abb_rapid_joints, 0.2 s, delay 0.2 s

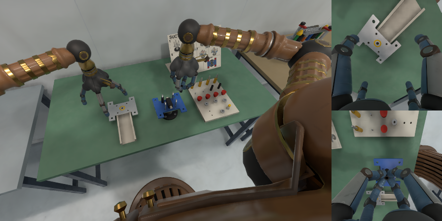R joints 64 85 -88 124 86 -94 -72, 563 -291 220, 1 -1 -100, -66 75 -1, 10, tips 0 -15 178, 15 0 178, 0 15 178, -15 0 178. L joints 36 86 -95 101 -95 86 -118, 679 113 163, 0 0 -100, -100 6 0, 195, tips 0 110 179, 110 0 179, 0 -110 179, -110 0 179. Torso joints 357. Camera 104 -26 769, 52 -20 -83, -35 -94 0
T_ROB_R: MoveAbsJ [64.1,84.9,-88.2,124.0,86.1,-94.3,-71.8], vmax, fine, tool0;
T_ROB_R: g_MoveTo 10.4;
T_ROB_R: Set_thumb [0.0,-14.8,178.0];
T_ROB_R: Set_index [14.8,0.0,177.7];
T_ROB_R: Set_middle [0.0,15.2,177.6];
T_ROB_R: Set_ring [-15.1,-0.1,177.9];
T_ROB_L: MoveAbsJ [36.2,86.3,-95.1,101.3,-94.9,85.6,-117.8], vmax, fine, tool0;
T_ROB_L: g_MoveTo 195.4;
T_ROB_L: Set_thumb [0.0,110.3,179.2];
T_ROB_L: Set_index [109.5,0.1,179.1];
T_ROB_L: Set_middle [0.1,-109.9,179.0];
T_ROB_L: Set_ring [-109.6,0.5,178.9];
Set_torso [356.9];

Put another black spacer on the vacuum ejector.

T_ROB_R: MoveAbsJ [55.4,85.0,-87.6,127.7,87.2,-94.9,-59.5], vmax, fine, tool0;
T_ROB_R: g_MoveTo 0.0;
T_ROB_R: Set_thumb [0.0,-7.1,173.4];
T_ROB_R: Set_index [3.8,0.0,171.6];
T_ROB_R: Set_middle [-0.1,4.6,171.8];
T_ROB_R: Set_ring [-3.5,-0.1,171.4];
T_ROB_L: Set_thumb [0.0,110.1,179.2];
T_ROB_L: Set_index [109.3,0.7,179.3];
T_ROB_L: Set_middle [0.0,-109.8,179.3];
T_ROB_L: Set_ring [-109.4,0.5,179.0];
